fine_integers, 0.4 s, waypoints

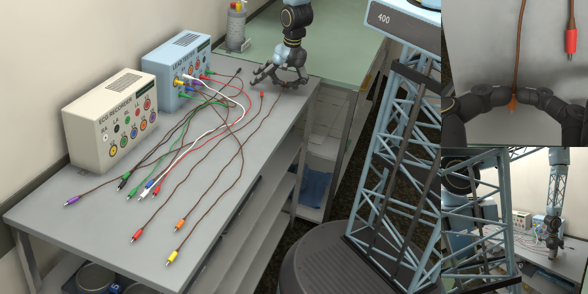R 91 -494 22, -6 -11 -99, 64 -77 5, 3, tips 0 -15 156, 30 114 166, 0 11 159, -30 123 159. Base. Camera 1052 678 790, -42 -70 -57, -87 49 4
9105,-49385,2247,28727,10381,-1402,297,0,-1529,15620,3034,11413,16582,0,1098,15884,-3034,12252,15894,0,0,0

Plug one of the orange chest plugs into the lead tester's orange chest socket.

10634,-49139,4989,27770,12430,-1220,0,0,483,14268,3034,12016,16036,0,-2115,13401,-3034,12715,15426,10,-4,-2
